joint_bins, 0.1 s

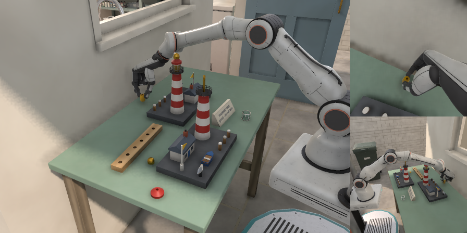R joints -1 48 62 15 42 -32, 870 104 48, -3 20 -98, 99 17 0, 7, tips 22 46 176, 22 86 177, 9 62 92, -14 58 82, -31 59 74. Torso joints 410. Base. Camera -68 939 666, 57 -64 -51, -76 -65 -2

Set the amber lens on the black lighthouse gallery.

126 118 136 127 129 128 0 128 128 128 128 128 128 128 128 128 128 128 128 128 128 128 128 128 128 128
